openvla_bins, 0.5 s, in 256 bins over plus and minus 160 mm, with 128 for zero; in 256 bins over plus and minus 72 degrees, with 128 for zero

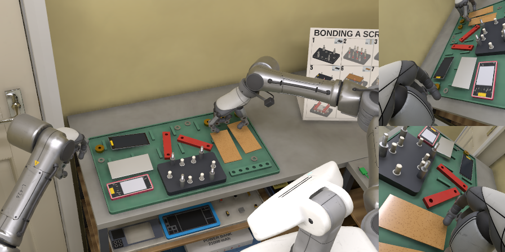R 122 11 1672, 5 69 72, -99 15 -7, 36, tips 13 15 126, 16 87 127, 7 47 80, -11 43 71. L -300 103 1387, -5 72 69, -43 61 -66, 35, tips 14 -15 126, 16 -86 127, 7 -47 80, -11 -44 71. Base. Camera 2049, 5 -72 -69

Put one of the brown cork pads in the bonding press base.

123 149 102 132 109 123 88 128 128 128 128 128 128 128 128 128 128 128 128 128 128 128 128 128 128 86 128 128 128 128 128 128 128 128 128 128 128 128 128 128 128
